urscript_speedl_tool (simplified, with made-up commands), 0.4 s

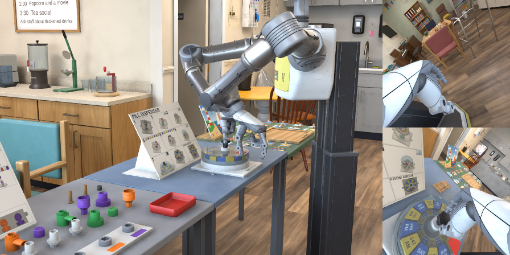R 157 472 2088, -1 100 0, 17 0 98, 18, tips 15 26 134, 17 74 135, 7 47 73, -11 44 64. L 204 397 1542, 1 100 0, -91 0 42, 35, tips 13 -15 134, 16 -86 135, 7 -47 80, -11 -43 71. Base. Camera 600, 0 20 98, 100 0 0

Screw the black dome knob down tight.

right: speedl(in_tool([-0.002, 0.003, 0.000, -0.01, 0.01, 2.00]), a=5)
right: rq_move(248)
right: set_thumb([0.000, 0.000, 0.000])
right: set_index([0.000, 0.000, 0.000])
right: set_middle([0.000, 0.003, -0.009])
right: set_ring([0.000, 0.001, -0.005])
left: speedl(in_tool([0.000, 0.000, 0.000, 0.00, 0.00, 0.00]), a=5)
left: rq_move(168)
left: set_thumb([0.000, 0.000, 0.000])
left: set_index([0.000, 0.000, 0.000])
left: set_middle([0.000, 0.000, 0.000])
left: set_ring([0.000, 0.000, 0.000])
set_base([0.000, 0.000, 0.000])
